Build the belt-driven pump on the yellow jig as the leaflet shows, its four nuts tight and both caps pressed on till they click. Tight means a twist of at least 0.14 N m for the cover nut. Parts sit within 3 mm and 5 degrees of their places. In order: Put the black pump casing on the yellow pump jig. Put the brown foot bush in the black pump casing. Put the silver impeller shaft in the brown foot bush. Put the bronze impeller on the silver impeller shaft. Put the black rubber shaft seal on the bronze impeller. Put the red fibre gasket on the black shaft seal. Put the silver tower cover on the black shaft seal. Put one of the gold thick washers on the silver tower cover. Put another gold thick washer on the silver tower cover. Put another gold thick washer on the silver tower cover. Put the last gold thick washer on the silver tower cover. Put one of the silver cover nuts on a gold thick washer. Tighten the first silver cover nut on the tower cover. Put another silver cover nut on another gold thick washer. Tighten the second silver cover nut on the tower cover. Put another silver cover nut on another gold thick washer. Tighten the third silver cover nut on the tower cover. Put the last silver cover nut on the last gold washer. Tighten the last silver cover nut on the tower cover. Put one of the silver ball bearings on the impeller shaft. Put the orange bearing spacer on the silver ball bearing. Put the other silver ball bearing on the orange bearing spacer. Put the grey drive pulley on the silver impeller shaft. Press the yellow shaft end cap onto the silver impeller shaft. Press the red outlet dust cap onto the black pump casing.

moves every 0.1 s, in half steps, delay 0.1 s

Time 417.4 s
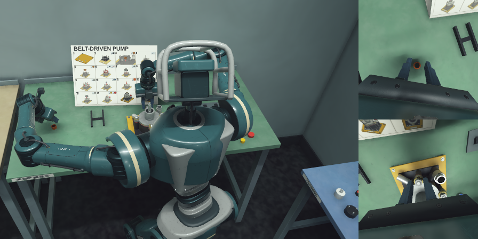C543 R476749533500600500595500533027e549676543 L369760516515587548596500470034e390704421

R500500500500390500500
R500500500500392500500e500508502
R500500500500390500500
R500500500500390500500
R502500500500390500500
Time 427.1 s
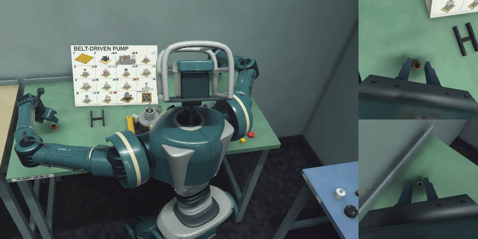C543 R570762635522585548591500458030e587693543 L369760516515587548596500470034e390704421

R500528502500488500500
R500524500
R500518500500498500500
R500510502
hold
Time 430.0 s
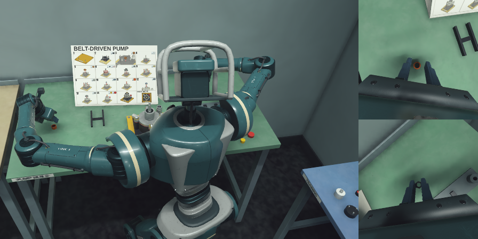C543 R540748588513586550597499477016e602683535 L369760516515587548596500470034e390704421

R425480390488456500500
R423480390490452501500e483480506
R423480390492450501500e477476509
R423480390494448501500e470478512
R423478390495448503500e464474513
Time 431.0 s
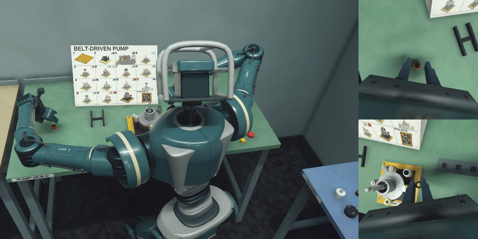C543 R501737530472589536580501559016e584672540 L369760516515587548596500470034e390704421

R430504399505460507500
R442516413505468505500
R458530439503478505500
R473536464504484503500
R486530484502490502500
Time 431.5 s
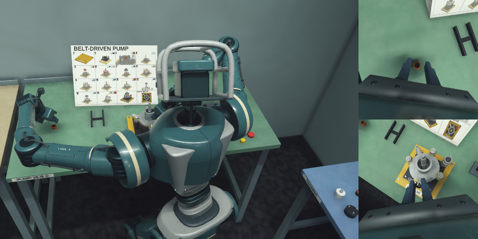C543 R486739506458586530557500582016e558668542 L369760516515587548596500470034e390704421

R495518495e488506500
R498508498500498500500
hold
R500500500
hold
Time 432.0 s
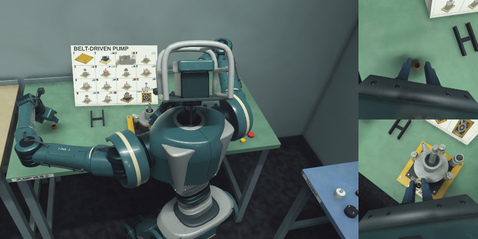C543 R484743503456585528553500585016e553670542 L369760516515587548596500470034e390704421

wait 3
R500500502
R497502504
R495504505
R493504505
R495502505
R497502504
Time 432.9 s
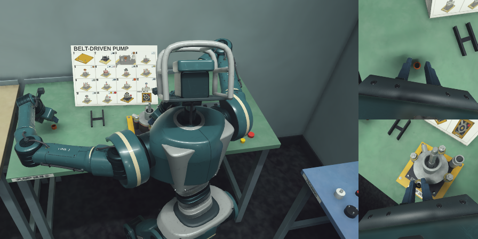C543 R483744505456585528553500585016e553671542 L369760516515587548596500470034e390704421

R498504502
R498506500
R500508500
R500508500
R500508500
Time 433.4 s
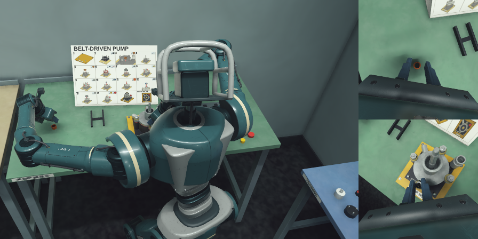C543 R482745505456585528553500585016e553672543 L369760516515587548596500470034e390704421

R500508500
hold
R502504500500500500511
hold
hold
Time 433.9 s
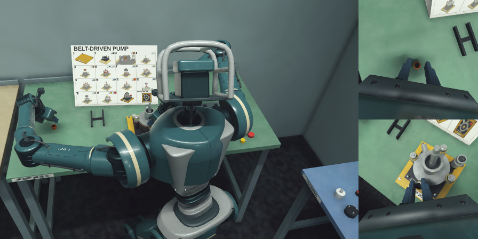C543 R482747505456585528553500585020e553673543 L369760516515587548596500470034e390704421

hold
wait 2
R500500500492500487500
R502500500484500473503
R502500498478500469500
R503502496481492467500
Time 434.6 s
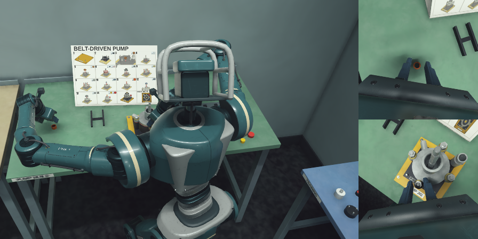C543 R483747505464590524553499585029e552671543 L369760516515587548596500470034e390704421

R503502496489460464500
R503502496495424461500
R502504498493404463500
R502504498489398466500
R502504498491396477500e482514501
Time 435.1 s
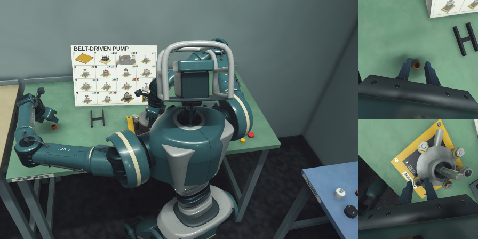C543 R483747504491599505509496599030e549672542 L369760516515587548596500470034e390704421

R502502498497394490500
R502500500500394498500
R500500500500392502500
R500500502500394502500
R500500500500394502500e504508503
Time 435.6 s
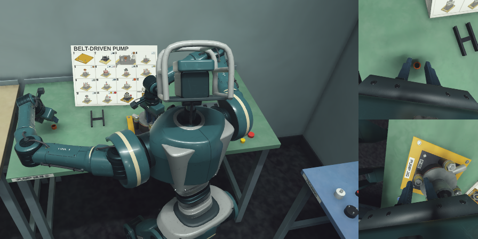C543 R484748504501600499423501563030e546676543 L369760516515587548596500470034e390704421

R500500500500394500500
R500502500500394500500
R500502500500394500500
R500500500500394502500
R500500500500394502500e500504500
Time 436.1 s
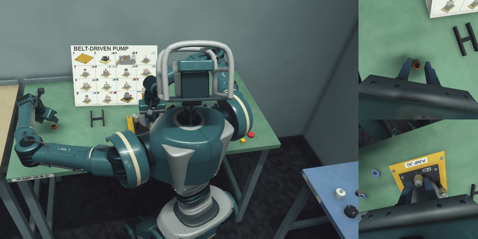C543 R484748504501600499402500481030e546679544 L369760516515587548596500470034e390704421

R500500502500398500500
R500498500502430500500
R500500500500470500500
hold
R500500500500500500500
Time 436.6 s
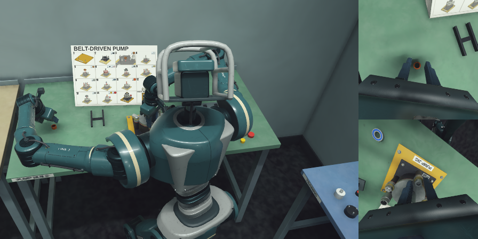C543 R484748504500600499446500416030e547681544 L369760516515587548596500470034e390704421

R500500500500500500478
hold
hold
hold
R502500502500504500500
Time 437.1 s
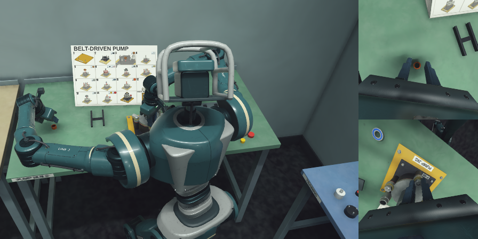C543 R483748504501600499446499416017e547681544 L369760516515587548596500470034e390704421

R502500502500536500500
R502500502500578500500
R502500502500600498500
R502500502500606498500e497484495
R502500502500608498500
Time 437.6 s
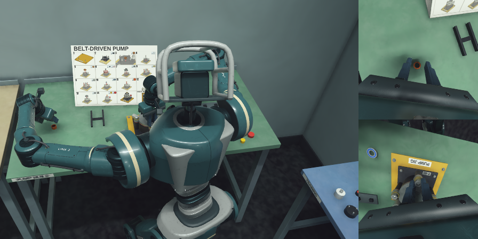C543 R483748504500600499415500448016e547680544 L368760516515587548596500470034e390704421

R502500502502608498500
R502500502502608498500
R502500502500608498500e499484496
R502500502500608498500
R502500502500608498500
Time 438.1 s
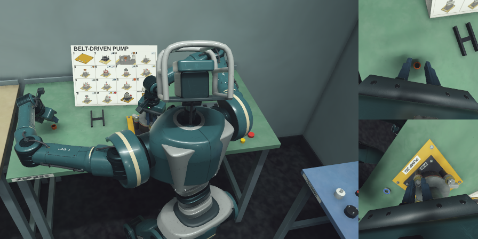C543 R483748504500600499409501543016e546677543 L369760516515587548596500470034e390704421

R502500500500608498500
R502500500500608498500
R502500500500608498500e497480493
R502502500500606498500
R502502500500606498500
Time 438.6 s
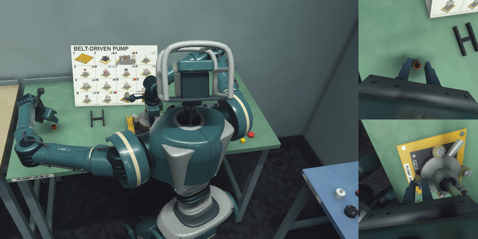C543 R483748504500600499476501597016e546673542 L369760516515587548596500470034e390704421

R502502500500606498500
R502502500500606498500e497480493
R502502498500606498500
R502502498498606498500
R502502498498606500500
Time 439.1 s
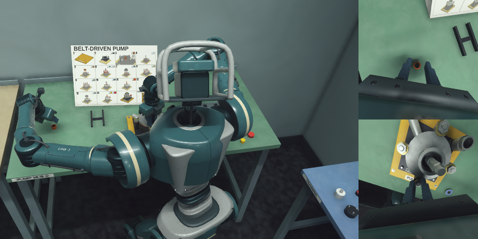C543 R483748504500600500567500574016e545669540 L369760516515587548596500470034e390704421

R502502498500606498500e495478491
R502502498500606498500
R500502498498606500500
R500502498498604500500
R500502498498572498500
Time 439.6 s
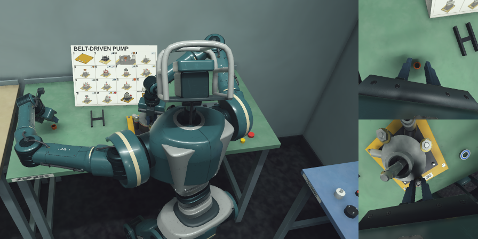C543 R483748504500600500597500476016e545664538 L369760516515587548596500470034e390704421

R500502498500530498500
R500502498500506500500
hold
R500502498500498500511
hold
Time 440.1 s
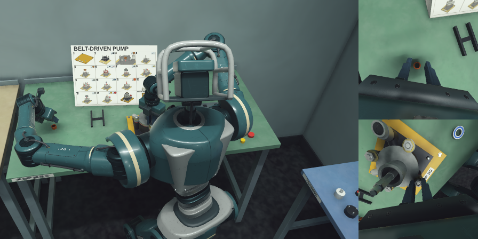C543 R484748504500600500584499446016e544662537 L369760516515587548596500470034e390704421

hold
hold
R500498500500498500500
R500498500500464500500e502502502
R500500500500420500500
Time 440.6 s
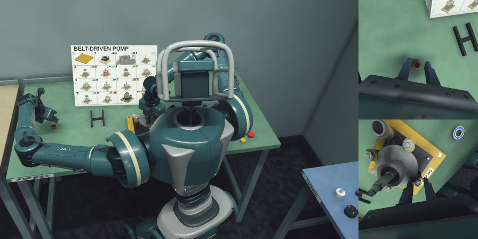C543 R484748504501600500585499447027e544662537 L369760516515587548596500470034e390704421

R500500500500398500500
R500500502500392500500
R500500502500392502500
R500500500500392502500e505516507
R500500500500392500500
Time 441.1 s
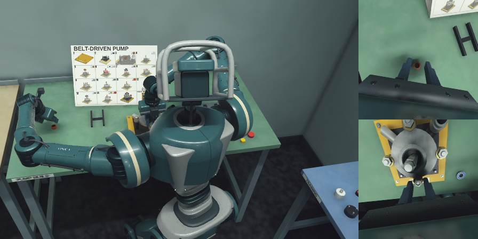C543 R484748504500600499592500540027e545667540 L369760516515587548596500470034e390704421

R500500500500390500500
R500500500500390500500
R500500500500390500500
R500500500500390500500e501512504
R500500500500392502500
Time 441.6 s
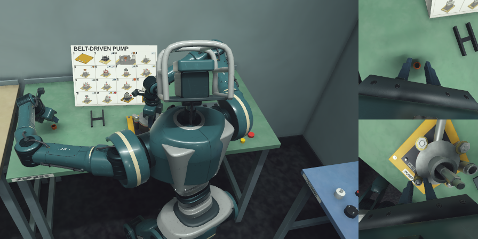C543 R484748504501600499524501597027e546672542 L369760516515587548596500470034e390704421

R500500500500392502500
R500500500500392500500
R500500500500390500500e500510502
R500500500500390500500
R500500500500390500500
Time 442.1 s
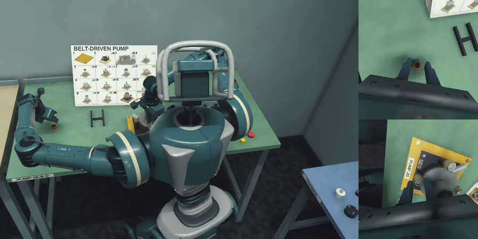C543 R484748504500600499431501573027e546676543 L369760516515587548596500470034e390704421

R500500500500392500500
R500500500500392500500e500508502
R500500500500390502500
R500500500500390502500
R500500500500392500500
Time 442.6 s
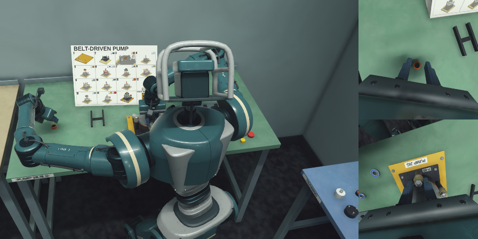C543 R484748504500600499405500470027e547679543 L369760516515587548596500470034e390704421

R500500500500392500500e502506502
R500500500500392500500
R500500500500392500500
R500500500500394500500
R500500502500426500500
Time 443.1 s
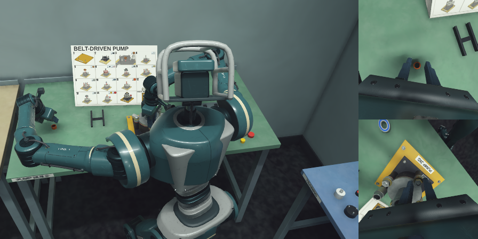C543 R483748504500600499474499404027e547682544 L369760516515587548596500470034e390704421

R500500500500470500500
R500500500
R500500500500500500481
hold
hold
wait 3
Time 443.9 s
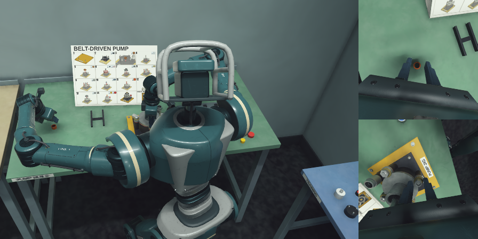C543 R484748504501600499496499400027e547683544 L369760516515587548596500470034e390704421

hold
hold
R500500500500502500500
R500500500500536500500e498492498
R500500500500580500500
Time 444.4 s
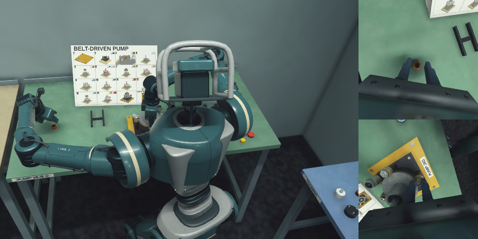C543 R484748504501600499493499400016e547683544 L369760516515587548596500470034e390704421

R500500500500604500500
R500500502500608500500e500490498
R500500502500608498500
R500500502500610498500
R502500502500610498500e499484496
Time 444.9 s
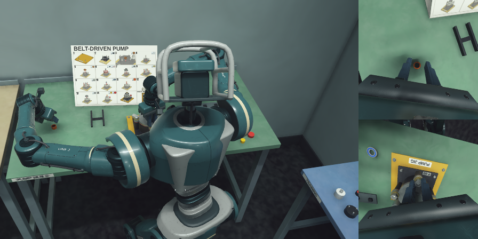C543 R483748504500600499415500447016e547680544 L369760516515587548596500470034e390704421

R502500502502610498500
R502500502502608498500
R502500502500610498500
R502500502500610498500
R502500502500610498500e499482496
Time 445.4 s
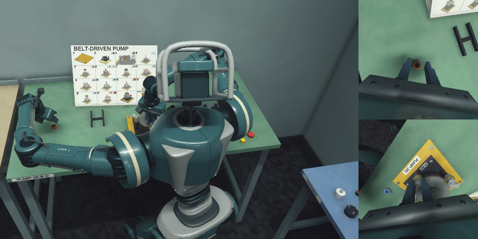C543 R483748504500600499410501544016e546678543 L369760516515587548596500470034e390704421

R504500503500608498500
R504500503500610498500
R504500501500610498500
R504500501500608498500e495482493
R504500501500608498500
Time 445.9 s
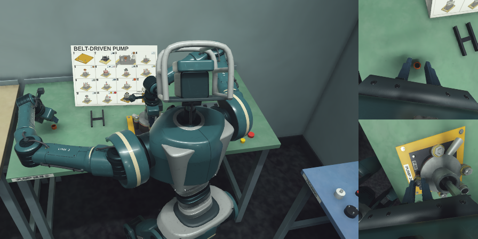C543 R483748504500600499489501599016e546674542 L368760516515587548596500470034e390704421

R504500501500610498500
R504500501498610498500e497482493
R504500499498610498500
R502500498498610498500
R502500498498608498500
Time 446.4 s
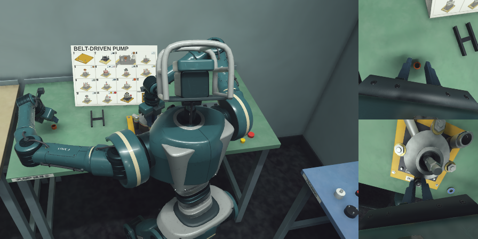C543 R483748504500600499572501570016e545669541 L368760516515587548596500470034e390704421

R502500498500608498500e493478489
R502500498500610498500
R500500498498610498500
R500500498498606500500
R500500498500572500500
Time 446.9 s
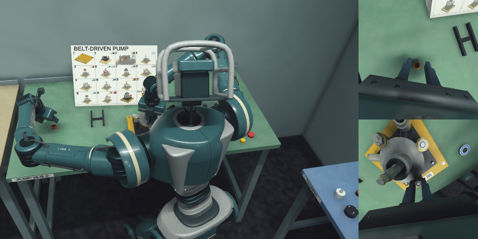C543 R483748505500600499597499477016e544664538 L369760516515587548596500470034e390704421

R500500498500530500500
hold
hold
R500500498500500500511
hold
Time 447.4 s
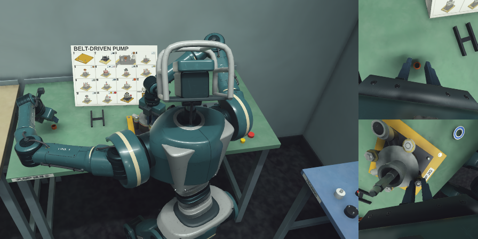C543 R484748505500600500584500446016e544663538 L369760516515587548596500470034e390704421

hold
hold
R500500500500496500500e498494498
R500500500500464500500
R500500500500422500500
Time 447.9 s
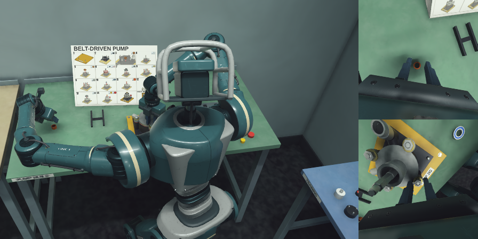C543 R484748504500600500586500450027e544662537 L369760516515587548596500470034e390704421

R500500500500398500500
R500500500500392500500
R500500502500390500500
R500500502500390500500
R500500500500392502500e503514505
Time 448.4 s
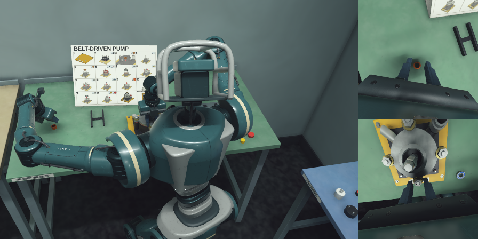C543 R484748504501600499595500531027e545668540 L369760516515587548596500470034e390704421

R500500500500392502500
R500500500500390500500
R500500500500390500500
R500500500500392500500
R500500500500392500500e501510504
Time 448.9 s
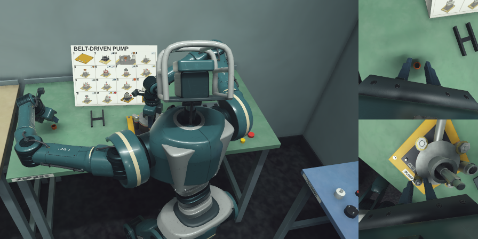C543 R484748504501600499514501599027e546672542 L369760516515587548596500470034e390704421

R500500500500392500500
R500500500500390502500
R500500500500390502500
R500502500500392500500e500508502
R500500500500392500500
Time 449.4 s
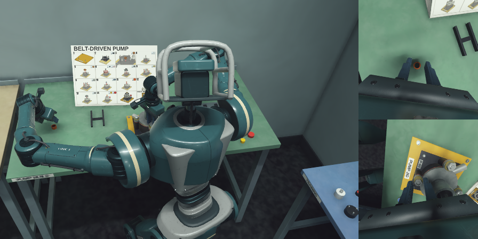C543 R484748504500600499424501565027e546676543 L369760516515587548596500470034e390704421

R500500500500390500500
R500500500500390500500
R500500500500392500500
R500500500500392500500e502508502
R502500500500390500500
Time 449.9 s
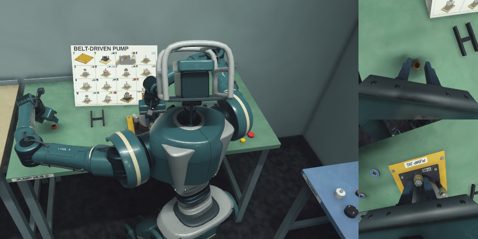C543 R483748504500600499404500471027e546679544 L369760516515587548596500470034e390704421

R500500500500390500500
R500500500500392500500
R500500500500392500500e502504502
R500502500500394500500
R500502500500428500500
